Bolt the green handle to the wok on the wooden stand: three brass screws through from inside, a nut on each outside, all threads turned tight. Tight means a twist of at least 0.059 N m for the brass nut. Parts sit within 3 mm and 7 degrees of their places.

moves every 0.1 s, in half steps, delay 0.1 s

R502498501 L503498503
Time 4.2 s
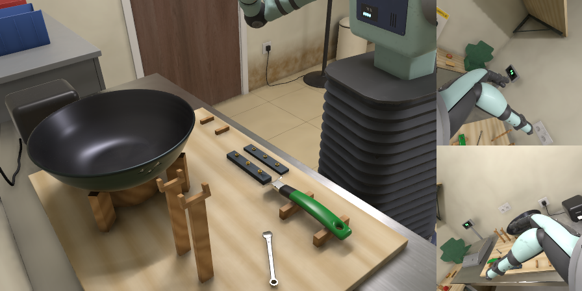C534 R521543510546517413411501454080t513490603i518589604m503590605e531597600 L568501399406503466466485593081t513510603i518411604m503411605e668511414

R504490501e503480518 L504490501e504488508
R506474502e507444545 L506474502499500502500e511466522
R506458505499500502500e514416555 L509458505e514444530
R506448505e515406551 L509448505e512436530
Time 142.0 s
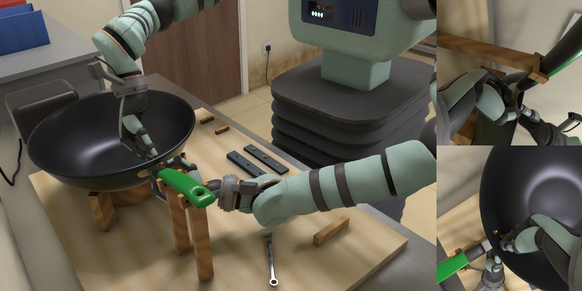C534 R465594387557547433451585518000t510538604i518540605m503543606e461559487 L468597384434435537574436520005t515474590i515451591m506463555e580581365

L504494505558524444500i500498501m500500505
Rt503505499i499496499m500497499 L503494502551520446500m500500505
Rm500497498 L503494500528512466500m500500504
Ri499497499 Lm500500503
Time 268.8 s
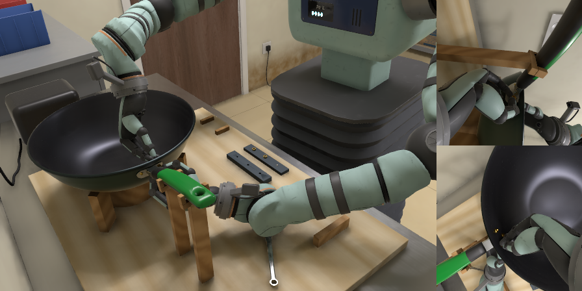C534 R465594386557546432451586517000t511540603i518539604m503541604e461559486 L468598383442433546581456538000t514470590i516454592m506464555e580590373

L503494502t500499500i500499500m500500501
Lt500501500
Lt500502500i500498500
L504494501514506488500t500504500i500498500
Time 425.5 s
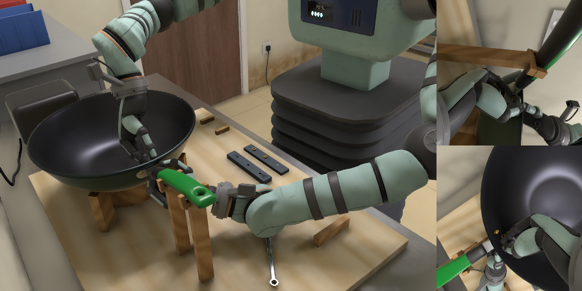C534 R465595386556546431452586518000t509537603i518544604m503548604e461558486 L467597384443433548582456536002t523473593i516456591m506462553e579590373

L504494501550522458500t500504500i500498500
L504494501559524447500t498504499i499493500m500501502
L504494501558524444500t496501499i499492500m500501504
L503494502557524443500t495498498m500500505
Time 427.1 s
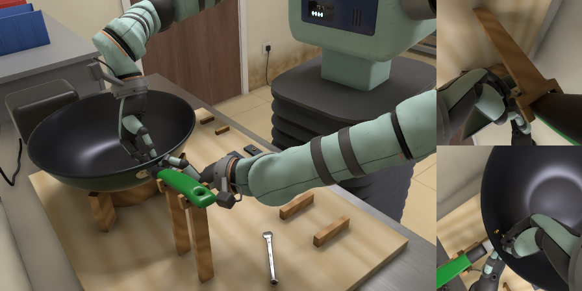C534 R465594386556546431452586519000t509537602i518544604m503548604e461558485 L467597383414456527536412470005t515473590i515448591m506463562e577558357

Lt500499500i500501500
L502498501t500495500i501505500
L502500501
Lt500500499i500505500
Lt500500499i500505500
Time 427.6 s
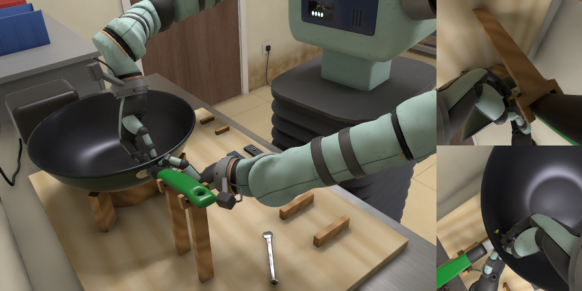C534 R465594386556546431452586519000t510538602i518544604m503548604e461558485 L467597383415456527536412470004t514474592i516452592m506463562e577559357

Li500505500
Lt500497499i500501499
L500498503484494518500t501489495i501506495m500500498
L499498502460486545500t502483491i503512490m500500497
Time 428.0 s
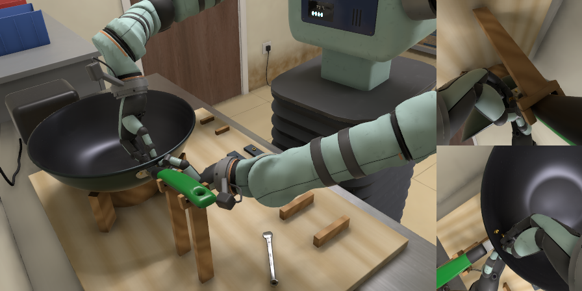C534 R465594386556546431452586519000t509538602i518544604m503548604e461558485 L467597383414456527536412470004t514475591i516455592m506463562e576559357

L498500499446480557500t502480488i503515489
L500500497441476558500m500500497
L501500498439472557500t500479488i503515490
L501502498440472555500m500500497
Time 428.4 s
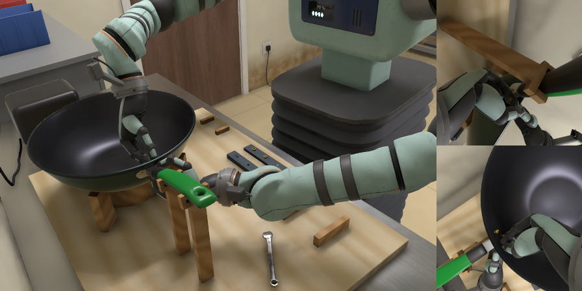C534 R465594386556546431452586519000t509538602i518544604m503548604e461558486 L466597383431438537569427507002t518474591i516455591m506463559e581580364

L503500500455480539500t497480487
L504500501479490517500
Lm500500498
hold
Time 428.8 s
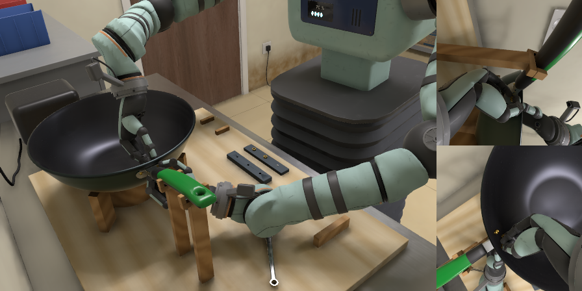C534 R465595386556546431452586518000t509537603i518544604m503548604e461558485 L466597383443433548582455536000t522472593i516456590m506463556e578589372

hold
L507496500t495485490i502511494m500500498
Lt498494497i501504498m499500500
Lt500501500i500499500m500500501
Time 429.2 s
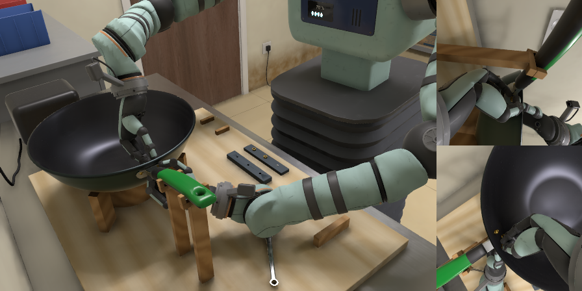C534 R465595386556546431452586518000t509537603i518544604m503548604e461558485 L467597383443433548582455536000t522472593i516456590m506463555e579589373

L507496500504502498500t500502500
L506494502526512479500t500503500i500498500
L504494501550522458500t500504500i500498500
L504494501559524447500t499504499i499495500m500500501
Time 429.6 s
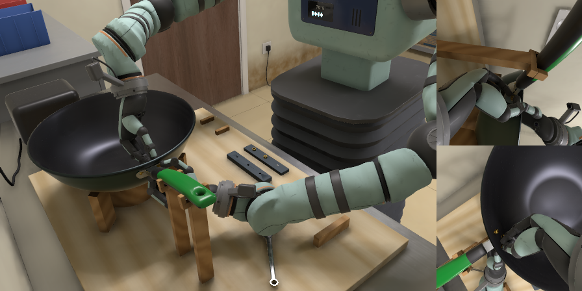C534 R465594386556546431452586518000t510537602i518544604m503548604e461558485 L467597384438434542578442524003t523474593i516454590m506463555e581585368

L503496502558524444500t495501499i498493501m500501504
L505496504557524443500t494499499i499495501m500500505
L504494501551522443500t494498499m500500505
L502494497531512463500
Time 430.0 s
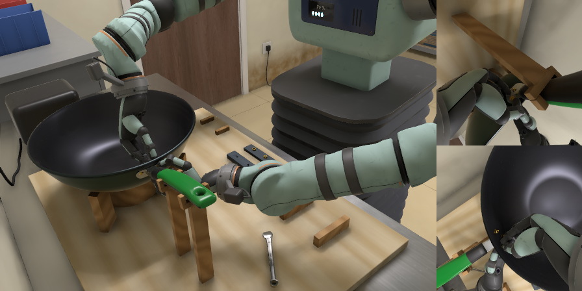C534 R465594386556546431452586519000t510538602i518544604m503548604e461558485 L467597384421446529551416484008t519476592i515448591m506464559e580570359

hold
Lt499499499m499500501
hold
Lt499501499i499498500
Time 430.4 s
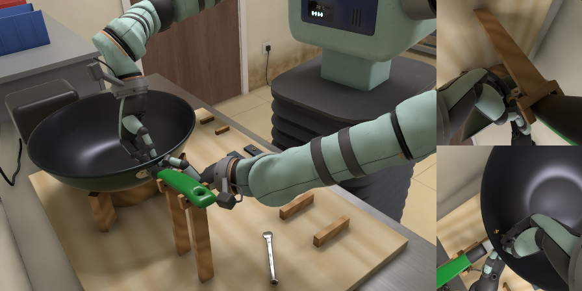C534 R465594386556546431452586519000t510538602i518544604m503548604e461558485 L467597383414456527536412470007t515474591i515448591m505463562e576558357

R503498500 Lt500501500
R502496501 Li500498500
R497494508
R491490511499502502500
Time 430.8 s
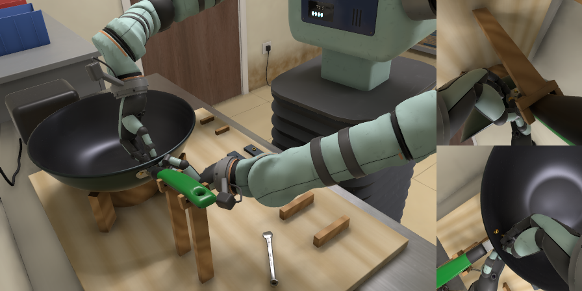C534 R465594386556546431452586519000t510537603i518544604m503548604e461558486 L467597383414456527536412470008t514475590i515446592m505463562e576558357

R482488507499512502500 L503496502t500501500
R475490496500524500500 L504498501
R477494490500528500500 L509502494
R480496490500524500500 L514506488
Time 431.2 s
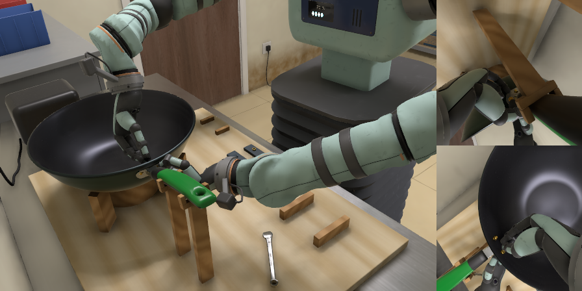C534 R460593386547547425454585524000t510537603i518544604m503548604e460557487 L467597383414456527536412470009t514476590i515445592m505463562e577558357

R489496494500514500500 L519504482504500501500
R498496499 L523494477510498500500
L522472481520494500500
L520452487529492502500
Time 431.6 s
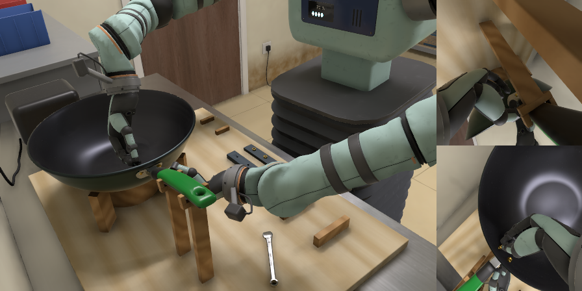C534 R457593384541546421457586528000t510537603i518544604m503548604e461556486 L471598378414455525536413467009t514476590i515445592m505463562e579557355

L519440489534492506500
L519436489536492505500
L517436488535490504500
L515438484535490504500
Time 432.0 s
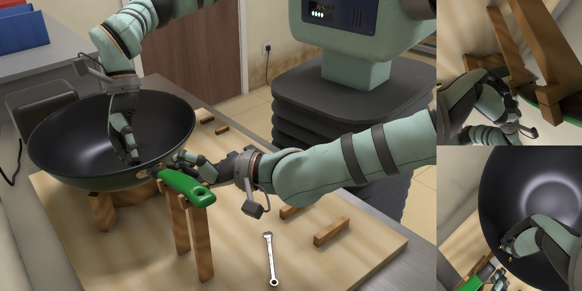C534 R457593384540546421456586528000t510537603i518544604m503548604e461556486 L475586375414449507541424449009t514476590i515445592m505463562e587555353

L513438480535490504500
L510440477535490504500
L506446472535490504500
L501452466533488503500
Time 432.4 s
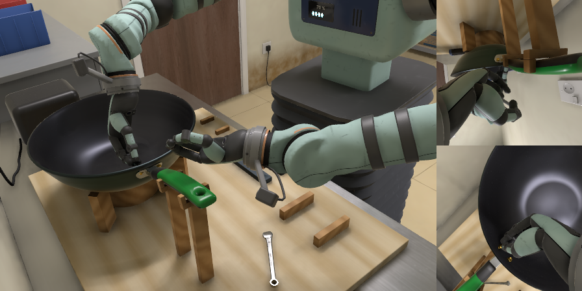C534 R458593384540546421456586528000t510537603i518544604m503548604e461556486 L477572368416449484548443433009t514476590i515445592m505463562e594554351

L496460459533486503500
L492468454533484503500
L491476453533484500500
L488480453533484500500
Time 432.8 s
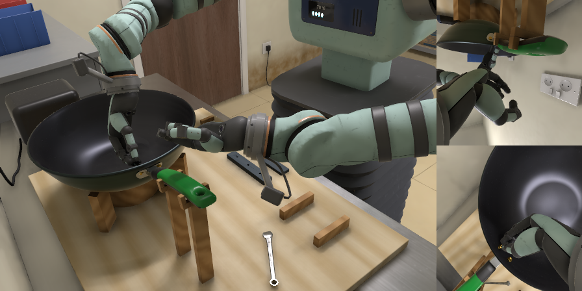C534 R457593384540546421456586528000t510537603i518544604m503548604e461556486 L476565359419453465555460426009t514476590i515445592m505463562e596555351

L486488452533482500500
L488494453533482500500
L490494457533484500500
L492496461532486502500
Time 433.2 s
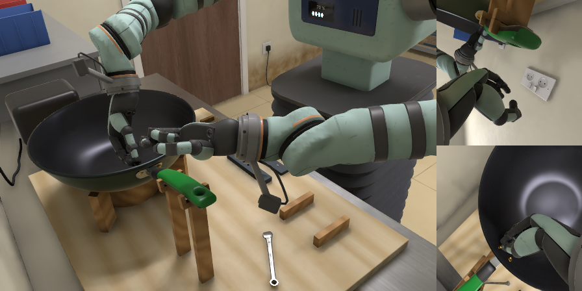C534 R457593384540547421456586528000t510537603i518544604m503548604e461556486 L473563347425466444564479426009t514476590i515445592m505463562e594557351

L494498465532486502500
L496498472530486500500
L499496484520492500500
hold
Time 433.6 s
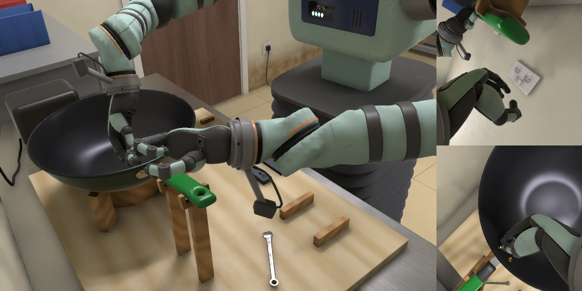C534 R457593384540547421456585528000t510537603i518544604m503548604e461556486 L472564338431481430572497430009t514476590i515445592m505463562e592557352

hold
hold
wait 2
L501494506
hold
